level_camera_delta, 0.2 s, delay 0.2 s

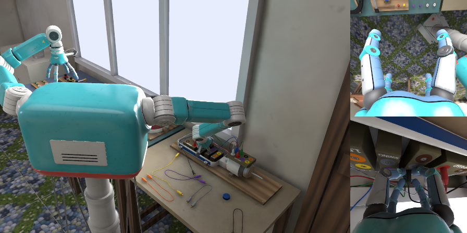R 193 971 1356, 28 76 59, -40 -46 79, 24, tips 0 -17 122, 18 0 123, 0 20 123, -20 0 124. L -557 571 1367, 0 100 1, 100 0 -5, 126, tips 0 73 123, 73 0 123, 0 -73 123, -73 0 123. Base. Camera 1046, 1 50 87, 100 -2 0

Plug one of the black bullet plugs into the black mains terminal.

R491485481495498499502t500496502i502500501m500499500r501500500 L500500500500500500500
